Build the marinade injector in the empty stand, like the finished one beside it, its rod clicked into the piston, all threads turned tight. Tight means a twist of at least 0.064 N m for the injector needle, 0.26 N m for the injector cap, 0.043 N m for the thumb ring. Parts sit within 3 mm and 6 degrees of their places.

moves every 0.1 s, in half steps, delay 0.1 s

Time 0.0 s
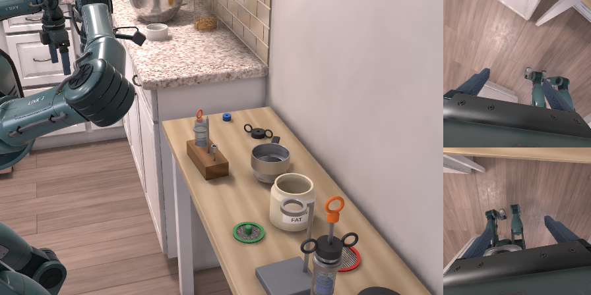C531 R437631515500600501554501416110e452590442 L373663650500600500554500416110e300622643

hold
R500496500 L500496500
R500482500e500482500 L500482500e500482500
R500466500e500464500 L500466500e500464500
R500452500e500454500 L500452500e500454500
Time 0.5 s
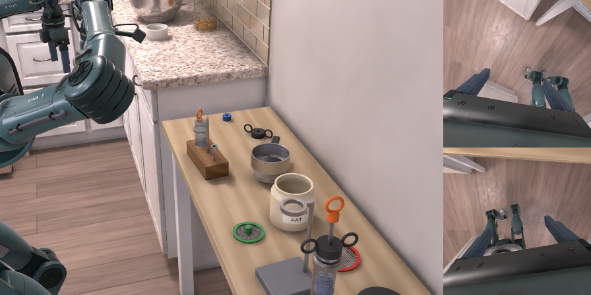C531 R437628515500600501553501416110e452589442 L373660650500600500554500416110e300621643

R500448500e500454500 L500448500e502456500
R500448500e498454500 L500448500e502456502
R500456500e500458500 L500458500e500458500
R500460500e500460500 L500460500e500458500
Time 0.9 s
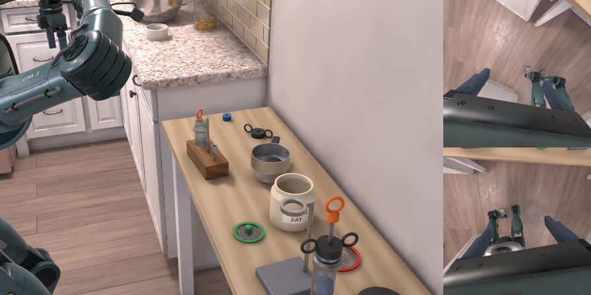C531 R437617515500600501554501416110e452579442 L373650650500600500554500416110e300612643

R500462500e500460500 L500462500e500460500
R500468500e502462500 L500466500e500460500
R500480500e502470498 L500480500e498468498
hold
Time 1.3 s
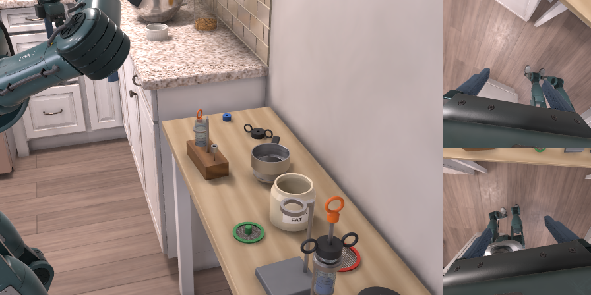C531 R437610515500600501554501416110e452570442 L373642650500600500554500416110e300603643

hold
hold
hold
hold
B501500498
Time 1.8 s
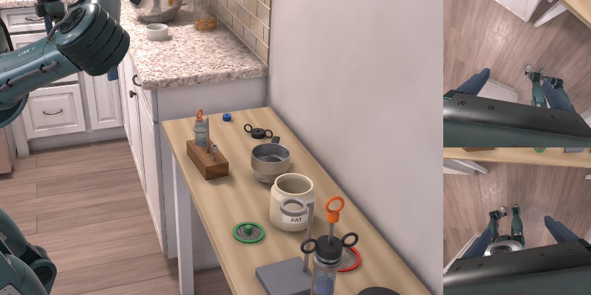C531 R437610515500600501554501416110e452568442 L373642650500600500554500416110e300601643

B504498491
B508496480
B512493468
B517491458
